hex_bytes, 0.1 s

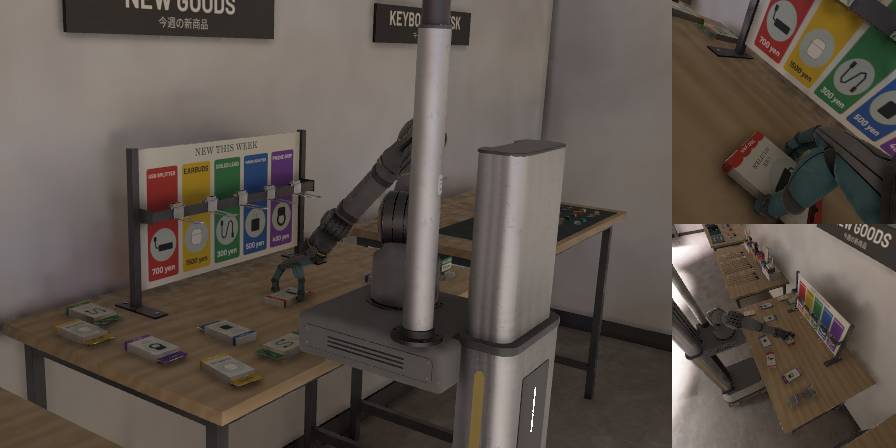R -98 606 1852, -10 98 -15, -83 0 55, 55, tips 13 4 105, 18 72 105, 3 72 105. Base. Camera 622, 1 22 97, 100 -3 0

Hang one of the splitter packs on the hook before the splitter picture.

80080080080080080080080084E80C8007DA8008007E77F4800800800
